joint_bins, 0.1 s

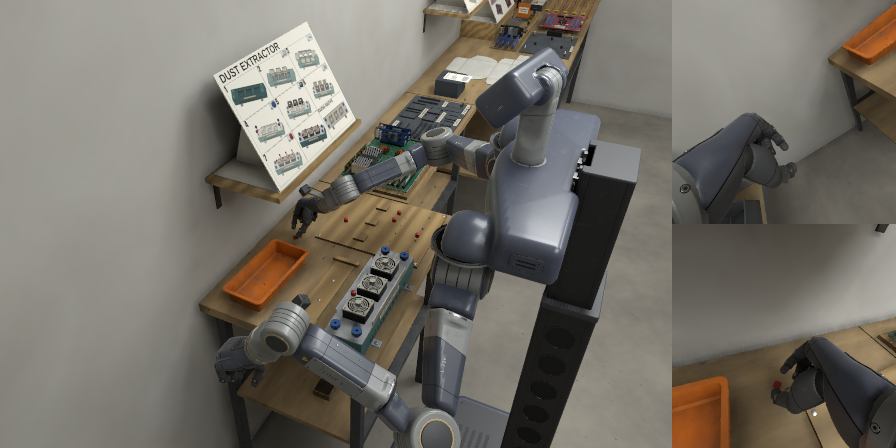R joints 32 72 -100 75 31 -55 115, 658 -144 29, 29 36 -89, 77 -64 0, 15, tips 15 26 125, 15 68 126, 6 43 74, -10 40 66, -21 39 59. L joints 93 59 -61 101 65 -84 -8, 418 465 153, -1 0 -100, -100 1 1, 11, tips 15 -29 125, 15 -65 126, 7 -44 74, -10 -40 66, -21 -39 60. Torso joints 552. Base. Camera -69 1030 1064, 36 -72 -59, -90 -45 -1

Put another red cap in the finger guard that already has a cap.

127 126 128 126 126 129 128 20 128 129 128 128 126 128 128 128 128 128 128 128 128 128 128 128 128 128 128 128 128 128 27 128 128 128 128 128 128 128 128 128 128 128 128 128 128 128 128 128 128 128
